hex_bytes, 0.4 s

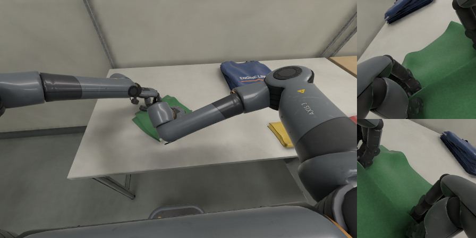R -26 524 392, -6 99 8, 58 -3 82, 3, tips 17 31 123, 24 51 125, 6 51 124, -13 48 121. L -128 523 492, 7 100 -2, -77 4 -64, 1, tips 18 -45 119, 25 -62 124, 6 -64 125, -14 -58 122. Base. Head -5 52. Camera 1366, 0 79 62, 100 0 0

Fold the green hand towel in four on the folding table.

8147FF72C7FB7EF800FFF8008008008008008008008008008008008008138057417F7800801FFF800800800800800800800800800800800800800800800800800
